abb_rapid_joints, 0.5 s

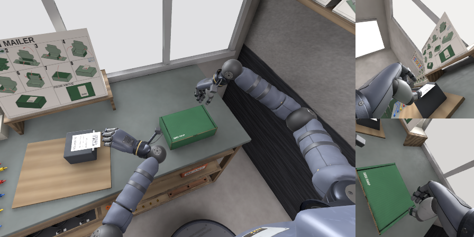R joints 68 39 -55 83 66 -81 8, 627 -219 170, -16 -9 -98, 87 46 -18, 18, tips 15 31 124, 21 63 125, 4 64 126, -12 63 122, -28 65 109. L joints 42 20 -62 86 -49 -100 86, 645 228 130, 57 62 -54, -38 -39 -84, 16, tips 15 -25 124, 15 -69 125, 6 -43 74, -10 -40 66, -21 -39 60. Torso joints 641. Base. Camera 192 187 810, 50 -32 -81, -45 -89 7
T_ROB_R: MoveAbsJ [68.3,39.2,-55.1,83.3,66.1,-81.4,7.6], vmax, fine, tool0;
T_ROB_R: g_MoveTo 17.6;
T_ROB_R: Set_thumb [14.8,30.9,124.0];
T_ROB_R: Set_index [20.9,63.3,125.3];
T_ROB_R: Set_middle [4.0,63.7,125.5];
T_ROB_R: Set_ring [-12.3,62.5,122.0];
T_ROB_R: Set_little [-27.5,65.1,109.3];
T_ROB_L: MoveAbsJ [41.9,19.8,-62.3,85.8,-49.3,-100.1,86.4], vmax, fine, tool0;
T_ROB_L: g_MoveTo 15.8;
T_ROB_L: Set_thumb [15.1,-25.3,123.8];
T_ROB_L: Set_index [15.2,-68.9,124.7];
T_ROB_L: Set_middle [6.1,-43.4,74.1];
T_ROB_L: Set_ring [-9.9,-40.0,66.3];
T_ROB_L: Set_little [-21.3,-39.0,59.6];
Set_torso [641.0];
Set_base [0.0,0.0,0.0];

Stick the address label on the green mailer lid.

T_ROB_R: MoveAbsJ [70.0,37.8,-54.9,77.9,68.7,-82.6,1.1], vmax, fine, tool0;
T_ROB_R: g_MoveTo 9.7;
T_ROB_R: Set_thumb [15.2,33.8,123.9];
T_ROB_R: Set_index [20.8,60.3,124.6];
T_ROB_R: Set_middle [4.0,60.4,124.9];
T_ROB_R: Set_ring [-12.2,61.0,122.0];
T_ROB_R: Set_little [-27.5,63.3,109.3];
T_ROB_L: MoveAbsJ [39.9,16.5,-62.1,76.2,-52.1,-100.1,93.5], vmax, fine, tool0;
T_ROB_L: g_MoveTo 17.5;
T_ROB_L: Set_thumb [15.2,-24.2,123.9];
T_ROB_L: Set_index [14.8,-69.9,124.8];
T_ROB_L: Set_middle [6.0,-43.4,74.1];
T_ROB_L: Set_ring [-10.0,-40.9,66.1];
T_ROB_L: Set_little [-21.4,-39.1,59.3];
